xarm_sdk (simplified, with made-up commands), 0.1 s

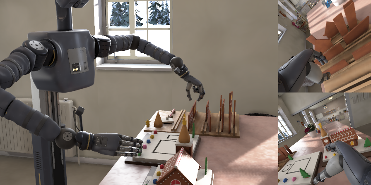R 533 -234 1025, 13 89 -44, 98 -4 20, 96, tips 15 -12 123, 21 106 124, 4 106 125, -13 107 122, -28 104 102. L 462 557 1015, 0 0 -100, -96 -29 0, 30, tips 14 -24 124, 23 -69 125, 7 -70 125, -10 -40 66, -22 -39 59. Base. Camera 1211 -1238 1480, -51 83 -22, 85 52 -2
right.set_servo_cartesian([532.6, -234.1, 1024.5, 155.8, -60.8, 109.0])
right.set_gripper_position(850)
right.move_thumb(15.0, -12.0, 123.1)
right.move_index(21.1, 105.7, 124.2)
right.move_middle(4.0, 106.4, 125.3)
right.move_ring(-12.5, 106.7, 121.6)
right.move_little(-28.1, 104.4, 102.2)
left.set_servo_cartesian([462.4, 557.4, 1015.1, -179.9, 0.0, -73.2])
left.set_gripper_position(267)
left.move_thumb(14.3, -24.1, 123.9)
left.move_index(23.2, -68.7, 125.2)
left.move_middle(6.7, -69.9, 124.9)
left.move_ring(-9.9, -39.9, 66.0)
left.move_little(-21.5, -39.0, 59.1)
base.move(0.0, 0.0, 0.0)

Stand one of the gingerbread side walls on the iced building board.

right.set_servo_cartesian([533.0, -234.6, 1024.1, 155.8, -60.9, 109.0])
right.move_index(21.1, 105.6, 124.3)
right.move_ring(-12.6, 106.7, 121.6)
left.set_servo_cartesian([462.0, 558.7, 1011.7, -180.0, 0.2, -73.0])
left.set_gripper_position(266)
left.move_thumb(14.5, -24.0, 124.0)
left.move_index(23.2, -68.8, 125.2)
left.move_ring(-9.9, -39.8, 66.0)
left.move_little(-21.3, -39.0, 59.2)
